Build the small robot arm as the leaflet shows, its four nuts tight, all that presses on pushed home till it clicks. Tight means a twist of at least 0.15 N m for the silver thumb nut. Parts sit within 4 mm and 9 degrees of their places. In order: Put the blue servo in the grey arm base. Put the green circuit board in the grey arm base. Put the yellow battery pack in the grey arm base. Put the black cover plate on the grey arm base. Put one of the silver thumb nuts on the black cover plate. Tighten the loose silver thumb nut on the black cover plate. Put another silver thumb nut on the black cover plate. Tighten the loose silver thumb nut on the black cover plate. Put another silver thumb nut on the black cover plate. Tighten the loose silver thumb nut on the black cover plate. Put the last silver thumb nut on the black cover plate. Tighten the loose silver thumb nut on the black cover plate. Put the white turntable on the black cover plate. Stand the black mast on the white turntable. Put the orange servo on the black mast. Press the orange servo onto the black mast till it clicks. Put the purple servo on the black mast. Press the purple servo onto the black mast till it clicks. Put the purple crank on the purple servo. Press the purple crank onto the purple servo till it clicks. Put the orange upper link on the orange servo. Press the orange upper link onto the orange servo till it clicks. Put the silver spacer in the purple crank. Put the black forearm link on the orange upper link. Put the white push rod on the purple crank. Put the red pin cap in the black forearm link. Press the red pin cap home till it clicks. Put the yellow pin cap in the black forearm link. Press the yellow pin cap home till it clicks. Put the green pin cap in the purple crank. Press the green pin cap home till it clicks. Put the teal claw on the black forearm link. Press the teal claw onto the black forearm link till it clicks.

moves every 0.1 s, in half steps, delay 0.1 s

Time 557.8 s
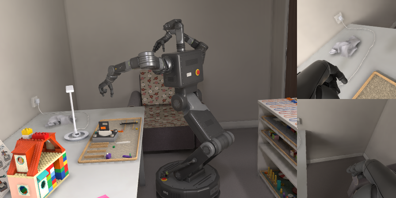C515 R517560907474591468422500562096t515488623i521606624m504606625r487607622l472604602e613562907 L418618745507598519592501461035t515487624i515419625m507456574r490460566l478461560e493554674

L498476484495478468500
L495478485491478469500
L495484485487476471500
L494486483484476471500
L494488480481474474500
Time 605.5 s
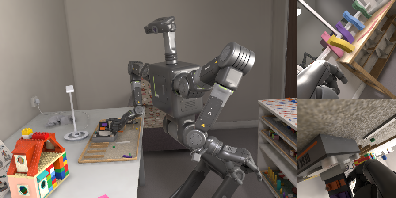C515 R423653686401487493498559419028t515517624i515577625m506543574r490540566l478539559e471574743 L577637469544589492423542548035t515488624i515419625m507456574r490459566l478461560e573538496

R548510499504496493500
R549508492505492489500t500502500i500497500
R543510475509486481500t500508500i500492500
R536514457512482476500t500511500i500488500
R524518437513478471500t500511500i500488500
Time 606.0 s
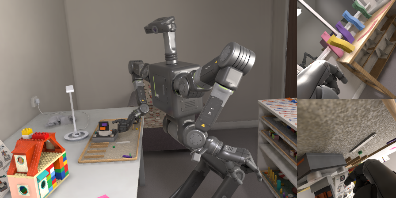C515 R435656682401498485510563423021t515522624i515572625m506543574r490540566l478539559e472573744 L577637469544589491423542548035t515488624i515419625m507456574r490459566l478461560e573538496

R515520423515478470500t500503499i500495499l501500500
R506522415513478471500t501519494i503480493m500500498r500500498l501500499
R502524408512478470500t500502500i500498500m501500500r500500501l501500500
R496524411509478470500i499503502m500500501r500500501
R492520415509480473500t500500501i500500501m500500501r500500501
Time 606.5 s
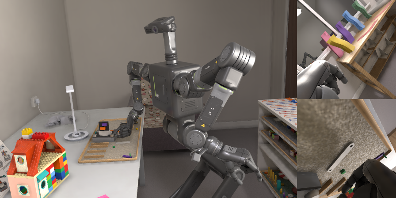C515 R438663661408525469540565435000t516536622i516557624m506543573r490540566l479539559e470575743 L577638469544589492423542548035t515488624i515419625m507456574r490459566l478461560e573538496

R492516421508484474500t499497501i499503501
R494512422508486474500t499498501
R494510425508488474500e448538467
R498506426508490472500e437530456
R504502424509492467500e424520444
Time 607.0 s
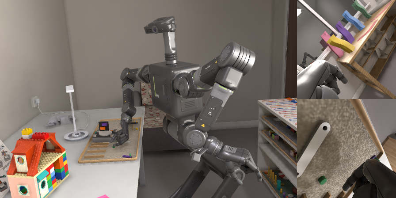C515 R437668641421546459561557446006t515531624i515561626m506543574r490540566l479539559e460586737 L577638469544589492423542548035t515488624i515419625m507456574r490459566l478461560e573538496

R515494426512494464500
R525486433513498463500
R533480445513502463500
R539478454515504461500
R542478462516506463500
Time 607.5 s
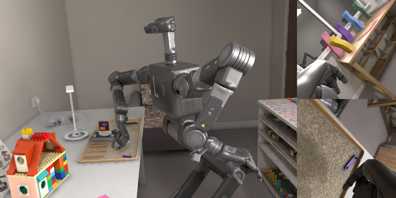C515 R443666624440571463578541452006t515531624i515561626m506543574r490540566l479539559e441589721 L577638469544589492423542548035t515488624i515419625m507456574r490459566l478461560e573538496

R540478467516508463500
R538482472516510466500
R536484477516510466500
R533486479516510466500
R531488482516510466500
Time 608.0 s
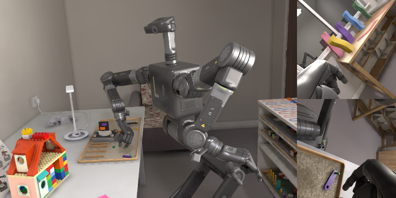C515 R455662616464591478584522451006t515531624i515561626m506543574r490540566l479539559e430587707 L577638469544589492423542548035t515488624i515419625m507456574r490459566l478461560e573538496

R528494485518512467500
R521498487518512467500
R515504490518512467500
R510510493516512468500
R504516496511510474500
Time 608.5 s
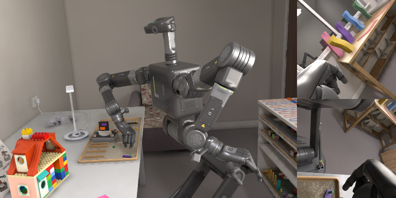C515 R462662613491599496583505444006t515531624i515561626m506543574r490540566l479539559e426587698 L577638469544589492423542548035t515488624i515419625m507456574r490459566l478461560e573538496

R500522500507506484500
R499520501504502493500e498508490
Re497500494
hold
R499500501
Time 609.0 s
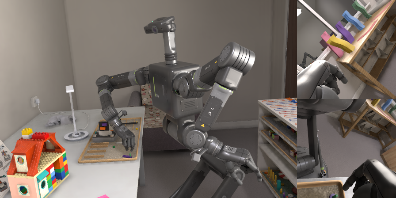C515 R463665613501600501581500441006t515531624i515561626m506543574r490540566l479539559e425590695 L577638469544589492423542548035t515488624i515419625m507456574r490459566l478461560e573538496

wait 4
R499498501
hold
hold
R500510506500502500500
R503518508499504501500
R503522508
R500518503
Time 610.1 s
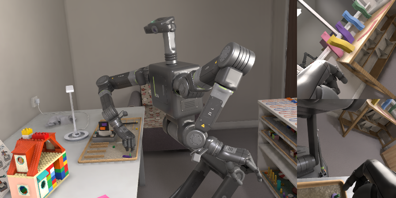C515 R463667614500600500580500440006t515531624i515561626m506543574r490540566l479539559e426591696 L577638469544589492423542548035t515488624i515419625m507456574r490459566l478461560e573538496

R499516501
R497514500
R499512501
R499510501
hold
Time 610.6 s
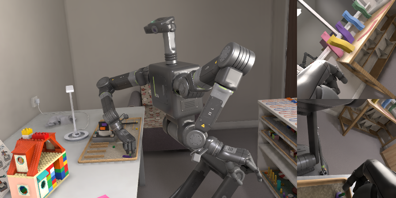C515 R463672614500600500580500440006t515531624i515561626m506543574r490540566l479539559e426593695 L577638469544589492423542548035t515488624i515419625m507456574r490459566l478461560e573538496

hold
hold
Rt501506500i501495500
hold
Rt500506500i501494500
Rt500505500i501494500
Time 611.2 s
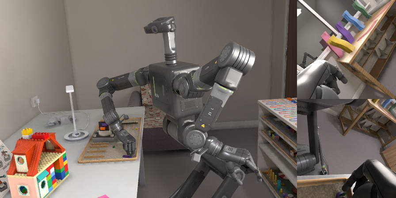C515 R463672614500600500580500440000t515535625i516558626m506543574r490540566l479539559e426594695 L577638469544589492423542548035t515488624i515419625m507456574r490459566l478461560e573538496

Rt500505500i501494500
Rt500502499i500497499
Rt501506497i501493497m500500498r500500498l500500499
Rt501510496i501491496m500500497r500500497l500500497
Rt501512496i501494497m500500497r500500497
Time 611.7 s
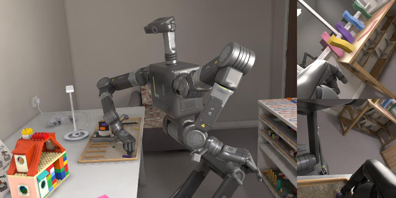C515 R463672614500600500580500440000t515537625i517553626m506543574r490540566l479539559e426594695 L577638469544589492423542548035t515488624i515419625m507456574r490459566l478461560e573538496

Rt501509498i500499499m500500497r500500497l500500498
Rt501508499i501498499m500500497r500500497l500500498
R499498501i500496499m500500497l500501498
R497498506t501507499i500498500r500501499
R495498517t501504499i500501500m500500502r500501501l500500501
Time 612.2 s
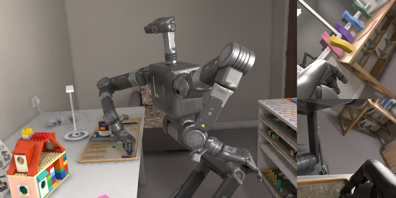C515 R463672614500600500580500440000t514539625i517549625m506544569r490540561l479540555e426594695 L577638469544589492423542548035t515488624i515419625m507456574r490459566l478461560e573538496

R492498526t501509497i501495498r500501502l500499502
R492498528t501506498i500498499
R492500523t501504499i500501500m500500502r500500502l501500502
Rt501503499m500500503r500499503l501500502
R497502503l500500502
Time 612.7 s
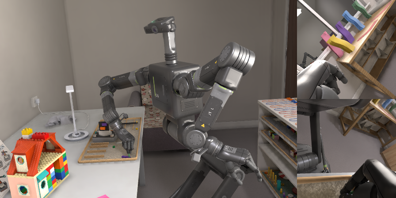C515 R462672619500600500580500440000t514539625i517550625m506543571r490541563l479539557e428593701 L577638469544589492423542548035t515488624i515419625m507456574r490459566l478461560e573538496

Rm500500502
Rt501502500i500503501l500500501
Rt501498500i499507501r500500501
Rt501494500i498511501
Rt501492499i499511500m500500501
